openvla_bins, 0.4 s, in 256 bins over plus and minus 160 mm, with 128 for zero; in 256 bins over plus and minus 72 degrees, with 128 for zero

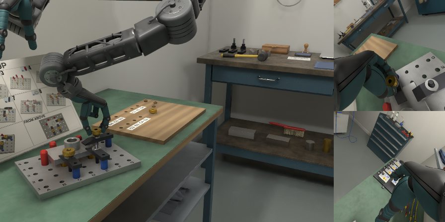R -296 -123 665, -1 95 32, -22 31 -92, 96, tips 15 -12 123, 21 106 124, 4 106 125, -13 107 122. L -215 56 1028, -1 95 32, -75 21 -63, 25, tips 15 -27 124, 24 -67 125, 6 -67 125, -10 -42 57. Base. Camera 471, 1 -95 -32

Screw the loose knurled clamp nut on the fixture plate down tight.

128 128 128 128 128 128 255 128 128 128 128 128 128 128 128 128 128 128 128 128 128 128 128 92 117 91 130 139 130 129 119 129 128 121 129 128 128 130 128 128 128
